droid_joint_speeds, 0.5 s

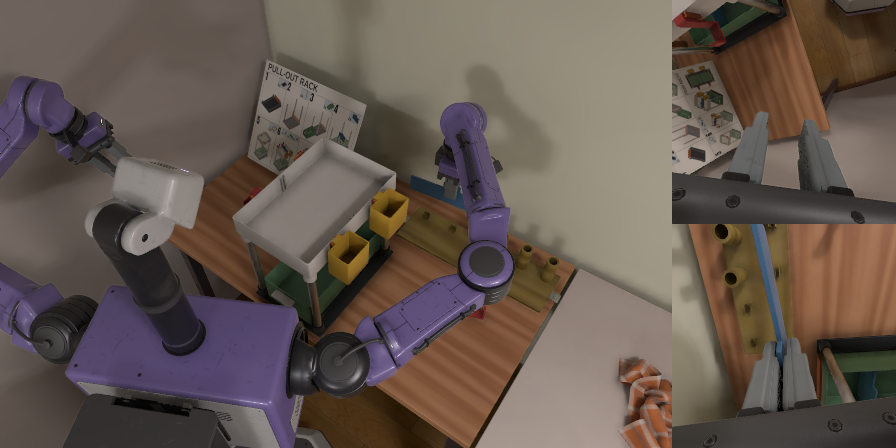R joints 108 56 81 69 -41 -122 -13, 580 -421 255, 1 0 -100, -93 37 -1, 8. L joints 144 72 77 111 84 122 -147, 402 264 435, 21 -30 -93, -44 82 -37, 30. Torso joints 703. Base. Camera -292 -342 1186, 62 15 -77, 17 -98 -5

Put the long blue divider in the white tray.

[0.32, -0.29, -0.07, -0.09, 0.45, -0.36, 0.54, 1.00, 0.00, 0.00, 0.00, 0.00, 0.00, 0.00, 0.00, 0.68, 0.000, 0.000, 0.000, 0.000]
